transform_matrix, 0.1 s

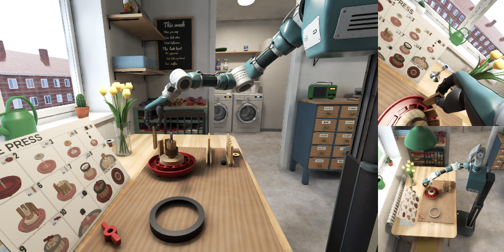R 619 -34 950, 4 2 -100, 98 21 4, 4, tips 16 38 124, 23 58 125, 8 57 126, -10 42 56, -22 42 51. Base. Camera 254 612 1136, 31 -92 -24, -95 -31 -1
matrix: -0.208 0.977 0.039 0.619 0.978 0.208 0.016 -0.034 0.008 0.042 -0.999 0.950; gripper: 0.004; thumb: 0.016 0.038 0.124; index: 0.023 0.058 0.125; middle: 0.008 0.057 0.126; ring: -0.010 0.042 0.056; little: -0.022 0.042 0.051
base: 0.000 0.000 0.000

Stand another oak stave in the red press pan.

matrix: -0.207 0.977 0.043 0.619 0.978 0.206 0.016 -0.035 0.007 0.046 -0.999 0.927; gripper: 0.000; thumb: 0.016 0.065 0.111; index: 0.021 0.045 0.119; middle: 0.005 0.042 0.118; ring: -0.010 0.043 0.056; little: -0.021 0.041 0.051
